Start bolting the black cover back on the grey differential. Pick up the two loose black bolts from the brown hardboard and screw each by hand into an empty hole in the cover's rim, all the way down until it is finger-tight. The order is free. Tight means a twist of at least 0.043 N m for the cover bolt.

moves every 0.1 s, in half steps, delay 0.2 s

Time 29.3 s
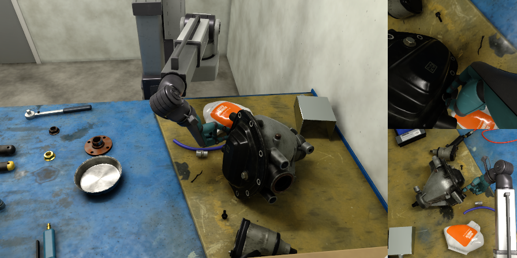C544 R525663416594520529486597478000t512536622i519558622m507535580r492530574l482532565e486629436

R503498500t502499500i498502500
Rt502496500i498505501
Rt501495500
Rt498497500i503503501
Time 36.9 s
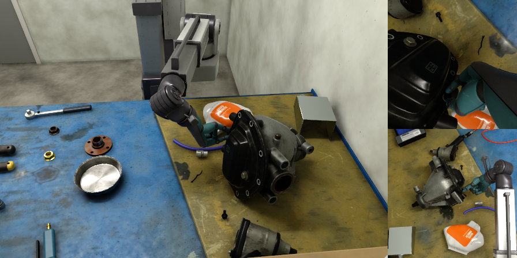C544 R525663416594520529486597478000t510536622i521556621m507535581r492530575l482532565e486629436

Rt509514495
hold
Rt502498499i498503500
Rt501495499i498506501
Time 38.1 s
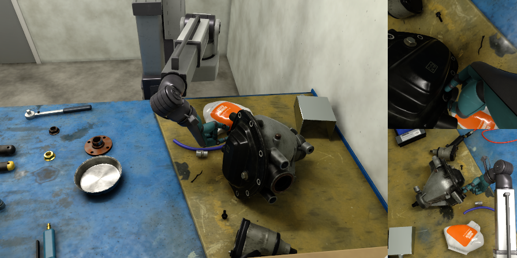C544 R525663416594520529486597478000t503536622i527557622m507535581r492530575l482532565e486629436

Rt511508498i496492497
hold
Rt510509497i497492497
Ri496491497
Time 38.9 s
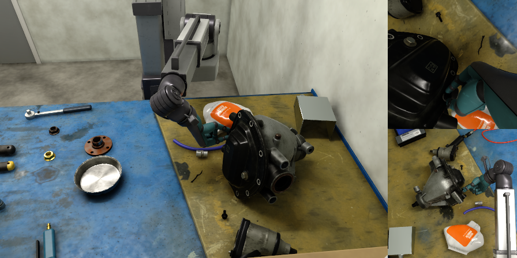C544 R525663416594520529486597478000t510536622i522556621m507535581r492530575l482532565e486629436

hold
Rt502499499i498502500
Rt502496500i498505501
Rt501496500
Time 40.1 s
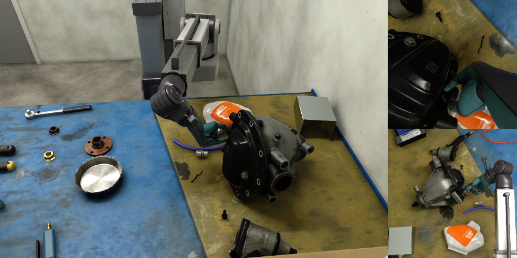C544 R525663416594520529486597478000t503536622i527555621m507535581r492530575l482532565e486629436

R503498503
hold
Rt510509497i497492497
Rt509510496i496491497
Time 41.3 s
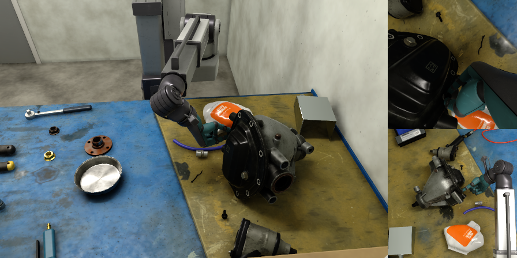C544 R525663416594520529486597478000t514534622i517559622m507535581r492530575l482532565e486629436

Rt494499500i506501501
Rt489503500i509497500
Rt489506500i510494499
Rt494507500i506493499
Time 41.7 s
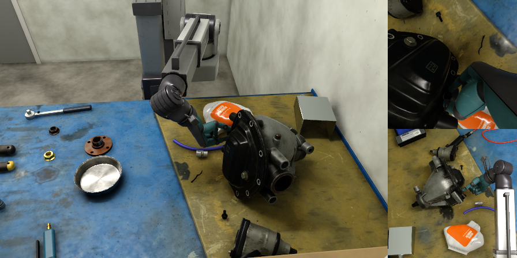C544 R525663416594520529486597478003t511531622i520563623m507535581r492530575l482532565e486629436

Rt502509499i500492498
Rt508512498i495489497
Rt510513497i494488496
Rt510508498i496492497
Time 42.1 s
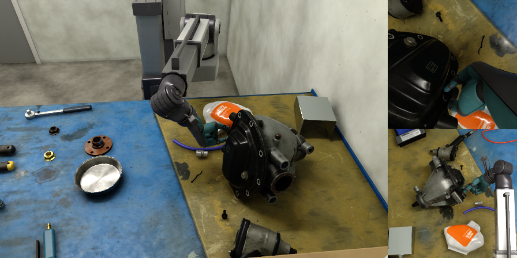C544 R525663416594520529486597478000t505537622i526554621m507536581r492530575l482532565e486629436

hold
Rt511509497i497493497
Rt510510496i496492497
Rt511511496
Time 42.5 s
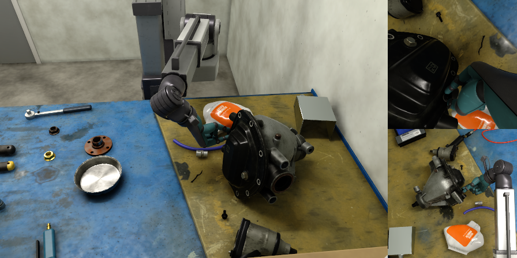C544 R525663416594520529486597478000t507537623i524553621m507536581r492530575l482532565e486629436

Rt510512495i496490497
hold
Rt509514494
hold
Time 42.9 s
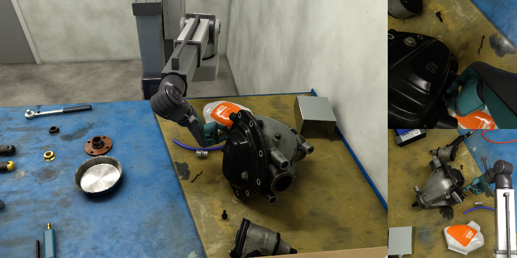C544 R525663416594520529486597478000t512535623i518557621m507535581r492530575l482532565e486629436

Rt502499499i499503500
Rt501496499i499506501
Rt500496499
Rt496498500i504503501
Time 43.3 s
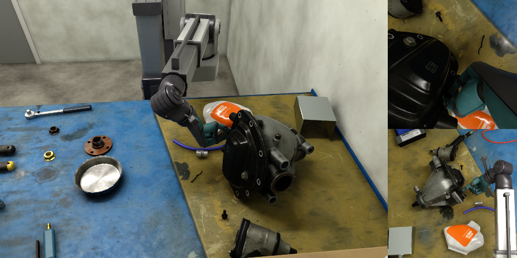C544 R525663416594520529486597478000t515533622i516559622m507535581r492530575l482532565e486629436

Rt491501500i509499500
Rt488505500i511496499
Rt491507500i508494499
Rt498508500i502493499
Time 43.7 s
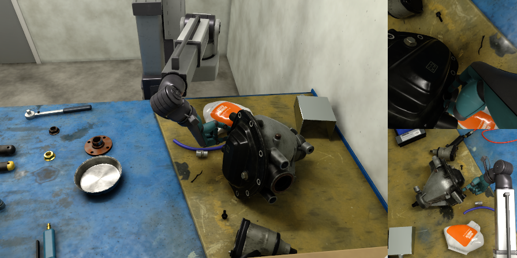C544 R525663416594520529486597478002t509531622i522562623m507535581r492530575l482532565e486629436

Rt506511499i496490497
Rt511513498i494487496
Rt511509498i495492497
Rt510508498
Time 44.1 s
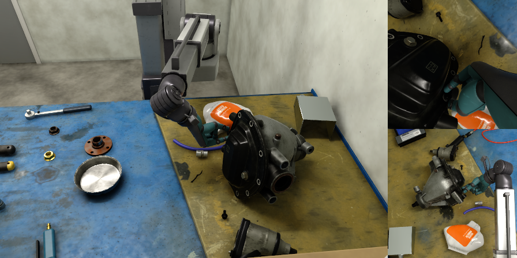C544 R525663416594520529486597478000t506538622i525553621m507536581r492530575l482532565e486629436

R503498503t510509497
Rt510510496i497492497
hold
Rt511512495i497491497
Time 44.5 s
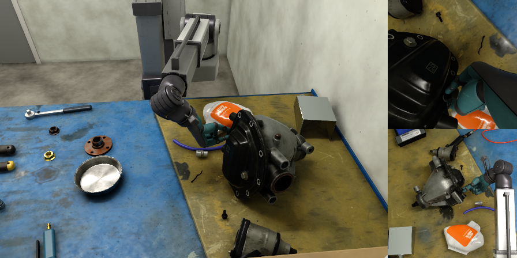C544 R525663416594520529486597478000t508537623i523554621m507536581r492530575l482532565e486629436

Ri497489496
hold
Rt508514494
Rt503500499i499502500
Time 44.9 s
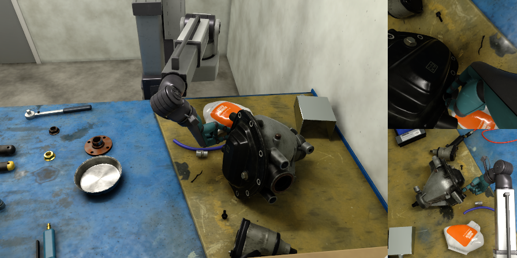C544 R525663416594520529486597478000t512535623i518557621m507535581r492530575l482532565e486629436

Rt502497499i499504501
Rt501496500i499505501
Rt498497500i502503501
Rt492500500i506500501
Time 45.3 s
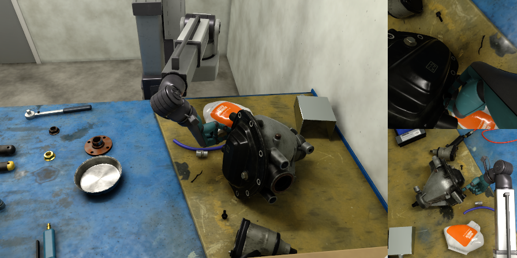C544 R525663416594520529486597478000t515533622i516561622m507535581r492530575l482532565e486629436

Rt488504500i510496500
Rt489506500i510494499
Rt495507500i505494499
Rt504509499i499491498
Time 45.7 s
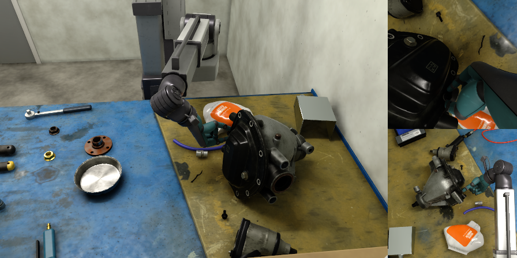C544 R525663416594520529486597478000t506533622i524560622m507535581r492530575l482532565e486629436

Rt509512497i494488496
Rt511513497i494488496
Rt510508498i496493497
Rt510508498
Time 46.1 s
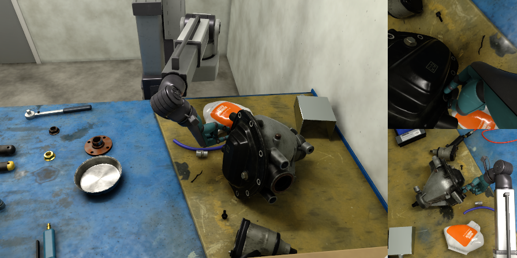C544 R526663416594520529486597478000t506538622i525553621m507536581r492530575l482532565e486629436

Rt511509497i497493498
Rt510510496i496492497
Rt510511496
Rt510512495i497490497
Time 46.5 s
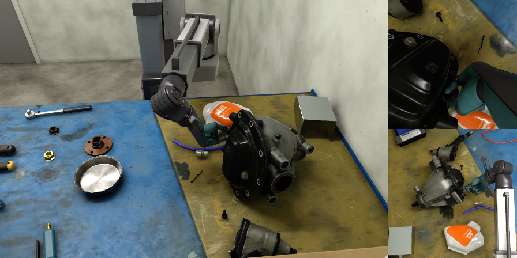C544 R525663416594520529486597478000t508537623i523554621m507536581r492530575l482532565e486629436

hold
Rt509514494i499489496
hold
Rt503498500i498504501
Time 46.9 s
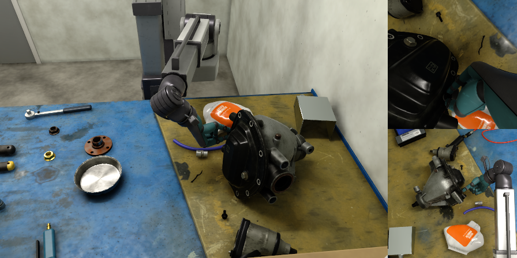C544 R525663416594520529486597478000t512535623i518556621m507535581r492530575l482532565e486629436

Rt502495500i499506501
Rt500496500
Rt495498500i504502501
Rt490502499i509498500
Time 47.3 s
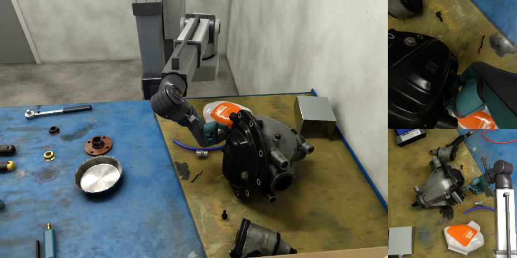C544 R525663416594520529486597478002t515532622i516562622m507535581r492530575l482532565e486629436

Rt488506499i511495499
Rt492507500i507494499
Rt500508499i501492498
Rt507511499i495489497
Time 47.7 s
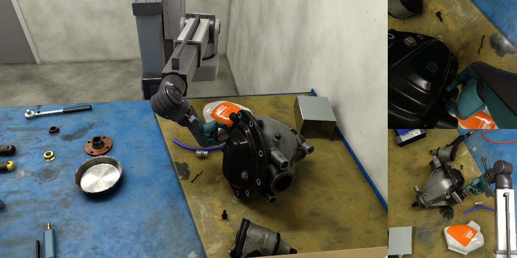C544 R525663416594520529486597478000t504534622i526559622m507535581r492530575l482532565e486629436

Rt511513497i494487495
Rt511508498i496492497
Rt510508498i497493498
Rt510509497i496493497
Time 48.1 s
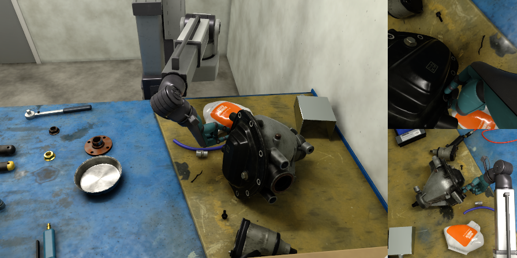C544 R525663416594520529486597478000t506538622i524553621m507536581r492530575l482532565e486629436

Rt510510497
Rt510510496i496491497
Rt510512495
hold
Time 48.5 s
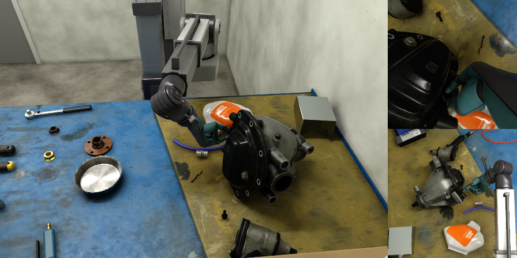C544 R525663416594520529486597478000t509537623i521556621m507535581r492530575l482532565e486629436

Rt508513494i499488496
hold
Rt503499499i498502500
Rt502496500i498505501
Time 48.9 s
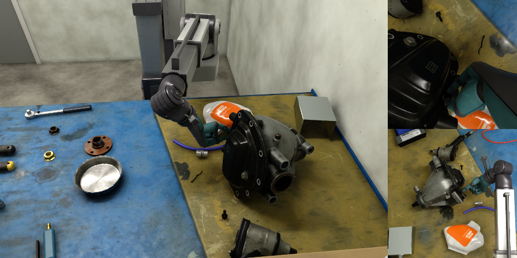C544 R525663416594520529486597478000t513535622i518557621m507535581r492530575l482532565e486629436

Ri499505501
Rt497497500i502503501
Rt492501500i508500501
Rt489504500i511496500
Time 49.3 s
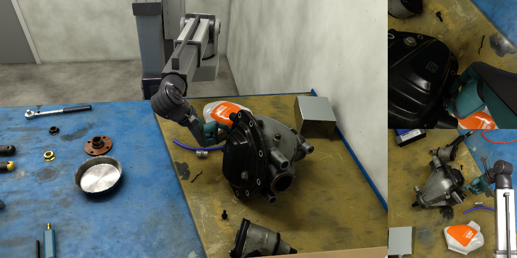C544 R525663416594520529486597478002t515531622i516562622m507535581r492530575l482532565e486629436

Rt490506500i510494499
Rt496508499i503493498
Rt505510498i497491497
Rt510513498i494488496
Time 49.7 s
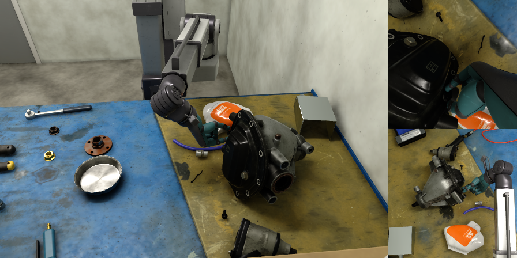C544 R525663416594520529486597478000t503535622i528558622m507535581r492530575l482532565e486629436

Rt511509499i495492498
R503498503t510508499
Rt510509497
Rt510510496i497492497
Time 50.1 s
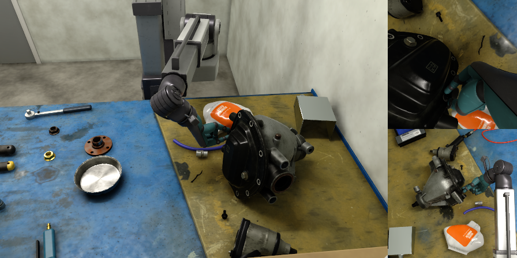C544 R525663416594520529486597478000t507538623i524554621m507536581r492530575l482532565e486629436

hold
Rt510511495i496491496
Rt510512495
hold
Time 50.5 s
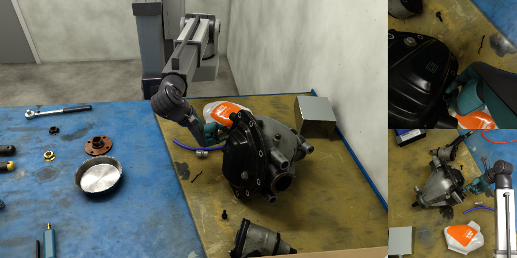C544 R525663416594520529486597478000t509537622i522556621m507535581r492530575l482532565e486629436

hold
Rt503500499i498501500
Rt502497500i498504501
Rt502495500i498505501
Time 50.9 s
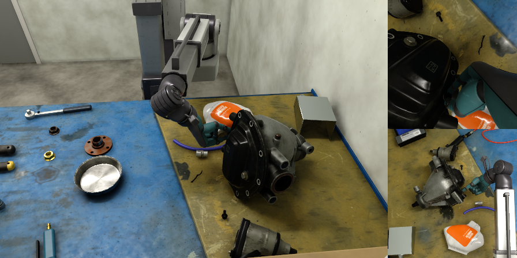C544 R526663416594520529486597478000t513535622i518558621m507535581r492530575l482532565e486629436

Rt499497500i501503501
Rt494499500i506500501
Rt489503500i510497500
Rt489506500i510494499
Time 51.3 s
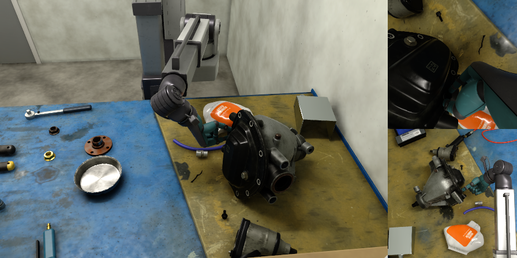C544 R526663416594520529486597478003t514531622i517563622m507535581r492530575l482532565e487629436

Rt494507500i506494499
Rt502509499i500492498
Rt509512498i495489497
Rt511514497i494488496
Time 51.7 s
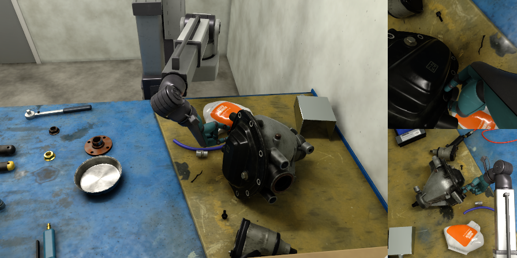C544 R526663416594520529486597478000t503536623i528557622m507535581r492530575l482532565e487629436

Rt510509498i495493497
hold
Rt510509497
Rt510510496
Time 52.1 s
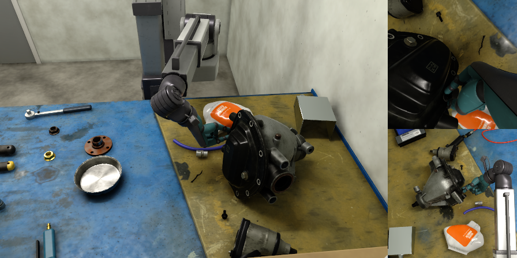C544 R526663416594520529486597478000t507537623i523554621m507536581r492530575l482532565e486629436

Rt510511496i498492497
Ri497491497
Rt509512495
hold
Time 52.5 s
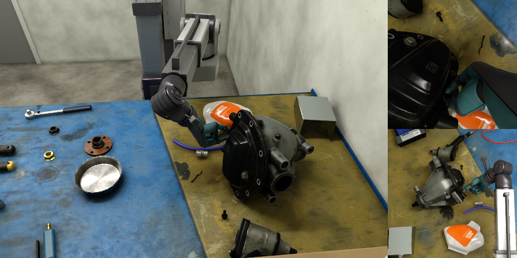C544 R526663416594520529486597478000t509536623i522555621m507535581r492530575l482532565e486629436

Rt508513495
Rt500499500i500503501
Rt499496499i501506501
Rt498496499
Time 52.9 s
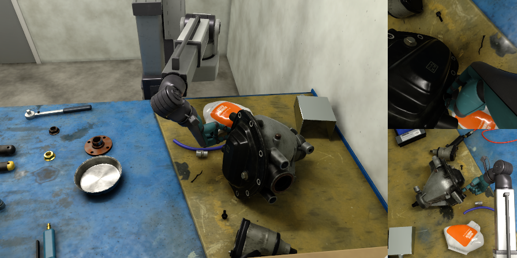C544 R526663416594520529486597478000t512535623i519557621m507535581r492530575l482532565e486629436

Rt496498500i503502501
Rt494502500i506498500
Rt492505500i507496499
Rt494506500i505495499
